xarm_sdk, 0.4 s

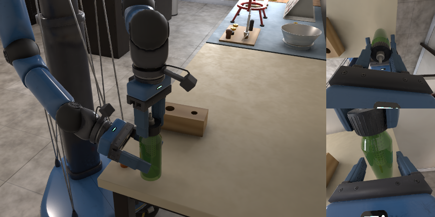R 615 -60 922, 77 57 -28, 59 -80 0, 78. L 615 -62 1013, 0 1 -100, 33 -95 -1, 47. Base. Camera 1102 -377 1427, -69 49 -54, 57 82 2
right.set_servo_cartesian([615.0, -59.8, 922.5, 179.9, -73.9, 36.6])
right.set_gripper_position(703)
left.set_servo_cartesian([614.6, -62.4, 1012.7, -179.7, -0.1, 19.0])
left.set_gripper_position(421)
base.move(0.0, 0.0, 0.0)

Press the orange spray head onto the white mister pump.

right.set_servo_cartesian([612.1, -62.5, 923.3, 180.0, -73.9, 36.4])
left.set_servo_cartesian([617.6, -61.7, 1013.7, -179.6, 0.1, 19.0])
left.set_gripper_position(545)
base.move(0.0, 0.1, 0.0)
